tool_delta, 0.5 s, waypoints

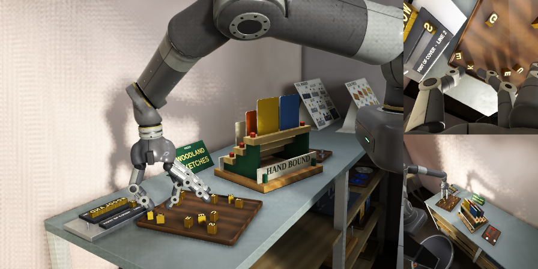R -129 352 833, 3 100 0, 100 -3 3, 25, tips 0 -25 176, 30 124 157, 0 23 178, -30 125 157. Base. Camera 1297, -1 21 98, 100 5 0

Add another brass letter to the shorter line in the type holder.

R501500516500500500499t500500500i500500500m500501500r500501499 B500500500
